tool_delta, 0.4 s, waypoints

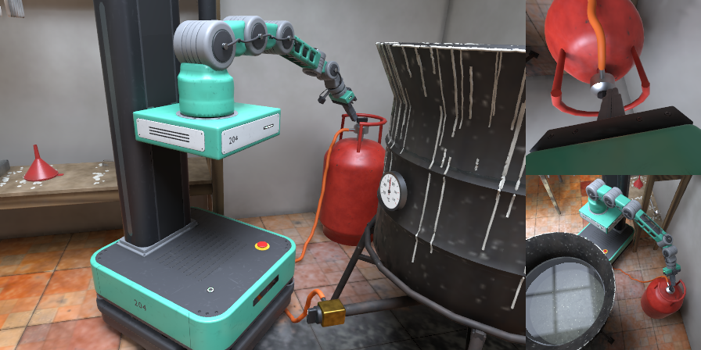R 405 329 1559, 57 77 29, -46 0 89, 0. Camera 893, 1 36 93, 100 -2 0

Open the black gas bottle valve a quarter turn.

R503491497494500492502
